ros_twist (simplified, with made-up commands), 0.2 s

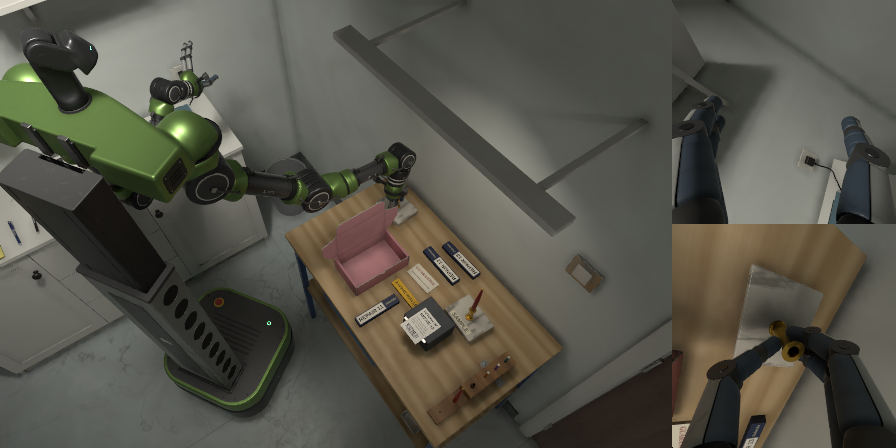R 581 -557 71, 29 -3 -96, 95 -7 30, 4, tips 0 -11 144, 12 11 146, -12 9 146. L 657 231 411, 97 26 2, 13 -41 -90, 126, tips 0 75 145, 12 -74 147, -12 -74 147. Base. Camera -420 -827 1467, 49 26 -83, 40 -91 -5

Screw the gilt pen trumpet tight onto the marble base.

right_twist: {linear: {x: 0.006, y: 0.011, z: -0.005}, angular: {x: 0.01, y: -0.02, z: -2.11}}
right_gripper: {position: 0.000}
right_thumb: {thumb_x: 0.000, thumb_y: 0.000, thumb_z: 0.000}
right_index: {index_x: 0.000, index_y: 0.000, index_z: 0.000}
right_middle: {middle_x: 0.000, middle_y: 0.000, middle_z: 0.000}
left_twist: {linear: {x: 0.000, y: 0.000, z: 0.000}, angular: {x: 0.00, y: 0.00, z: 0.00}}
left_gripper: {position: 0.126}
left_thumb: {thumb_x: 0.000, thumb_y: 0.000, thumb_z: 0.000}
left_index: {index_x: 0.000, index_y: 0.000, index_z: 0.000}
left_middle: {middle_x: 0.000, middle_y: 0.000, middle_z: 0.000}
cmd_vel: {linear: {x: 0.000, y: 0.000}, angular: {z: 0.00}}
